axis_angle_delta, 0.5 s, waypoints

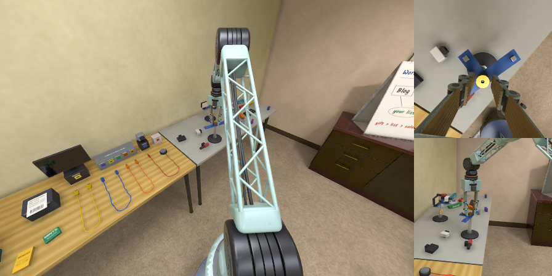R 743 -624 193, 0 0 -100, -87 -49 0, 43. Camera 43 150 812, 57 -55 -61, -69 -72 0

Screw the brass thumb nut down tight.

position: 0.0 0.0 0.0; rotation: -0.04 0.03 -1.00 0.8; gripper: 0.0
